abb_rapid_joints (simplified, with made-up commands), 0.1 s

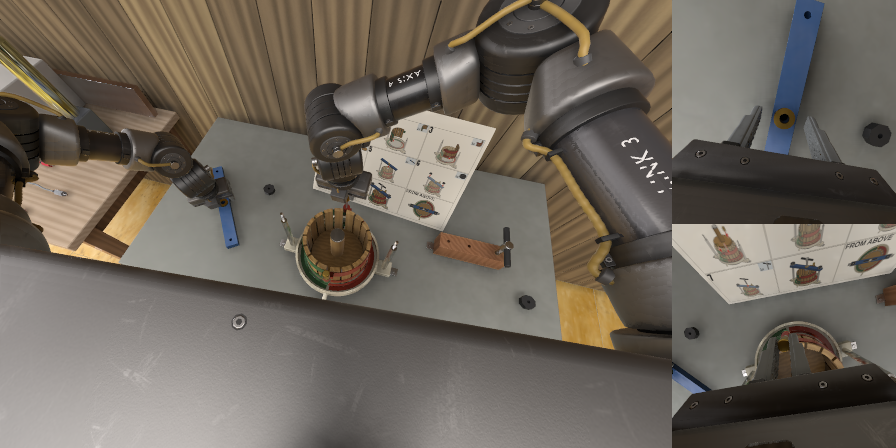R joints 97 -14 -116 95 -70 -10 28, 473 43 955, 28 -6 -96, -16 -99 2, 15. L joints 76 53 -123 96 -40 -30 -22, 488 446 796, 28 16 -95, 50 -87 0, 60. Torso joints 821. Base. Camera 113 11 1497, 45 8 -89, 17 -99 0
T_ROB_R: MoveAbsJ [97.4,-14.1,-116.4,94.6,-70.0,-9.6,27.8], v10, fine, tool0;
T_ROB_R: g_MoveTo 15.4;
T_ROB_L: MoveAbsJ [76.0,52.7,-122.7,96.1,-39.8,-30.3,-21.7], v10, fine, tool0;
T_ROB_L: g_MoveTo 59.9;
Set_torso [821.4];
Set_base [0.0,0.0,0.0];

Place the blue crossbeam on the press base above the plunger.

T_ROB_R: MoveAbsJ [96.7,-14.1,-116.9,94.1,-69.6,-10.2,27.5], v40, fine, tool0;
T_ROB_R: g_MoveTo 0.4;
T_ROB_L: MoveAbsJ [75.1,52.3,-122.7,95.4,-39.0,-30.4,-22.0], v40, fine, tool0;
